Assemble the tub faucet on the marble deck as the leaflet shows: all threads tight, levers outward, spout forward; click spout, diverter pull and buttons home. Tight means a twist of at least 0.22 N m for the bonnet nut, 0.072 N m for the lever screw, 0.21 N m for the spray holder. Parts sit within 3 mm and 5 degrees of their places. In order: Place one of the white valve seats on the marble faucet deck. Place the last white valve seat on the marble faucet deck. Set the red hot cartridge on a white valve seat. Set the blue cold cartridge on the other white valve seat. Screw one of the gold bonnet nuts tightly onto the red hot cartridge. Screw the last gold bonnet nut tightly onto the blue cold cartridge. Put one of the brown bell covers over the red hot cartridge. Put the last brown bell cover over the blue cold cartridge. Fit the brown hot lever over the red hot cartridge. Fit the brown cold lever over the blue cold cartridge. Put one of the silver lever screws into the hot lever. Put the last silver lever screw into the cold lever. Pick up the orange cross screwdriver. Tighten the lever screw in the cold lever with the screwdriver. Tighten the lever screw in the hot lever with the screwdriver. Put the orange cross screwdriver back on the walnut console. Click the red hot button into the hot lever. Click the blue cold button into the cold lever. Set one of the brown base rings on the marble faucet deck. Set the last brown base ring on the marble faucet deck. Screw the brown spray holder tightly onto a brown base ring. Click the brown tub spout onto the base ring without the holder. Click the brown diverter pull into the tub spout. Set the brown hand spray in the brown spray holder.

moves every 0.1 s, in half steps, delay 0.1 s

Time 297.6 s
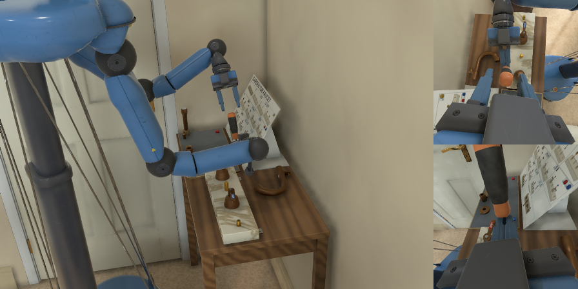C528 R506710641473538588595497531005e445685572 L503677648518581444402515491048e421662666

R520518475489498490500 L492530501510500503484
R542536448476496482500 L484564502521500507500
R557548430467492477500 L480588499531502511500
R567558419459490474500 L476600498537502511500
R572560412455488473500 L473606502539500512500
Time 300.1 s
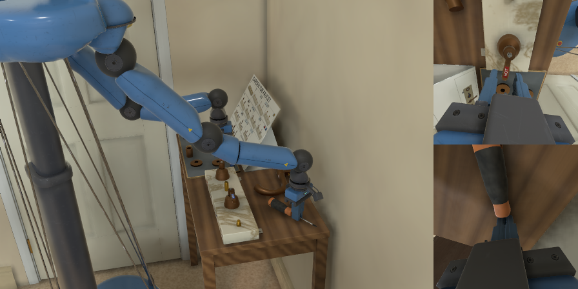C528 R555754580497600504572500570005e483666572 L491725649500600500400500497032e411671651

hold
R500502500498500500519
hold
hold
hold
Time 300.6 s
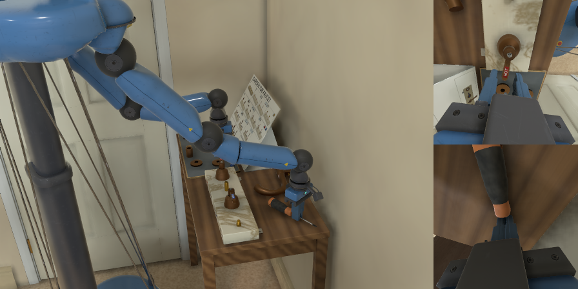C528 R555754580497600503572500570005e483666572 L491725649500600500400500497032e411671651

hold
hold
hold
hold
R500488500
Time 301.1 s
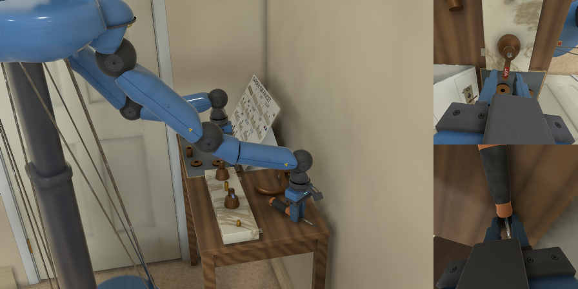C528 R555754580497600503572500570024e483666572 L491725649500600500400500497032e411671651

R500466500
R498454500
R498456500
R498470500
R500486500
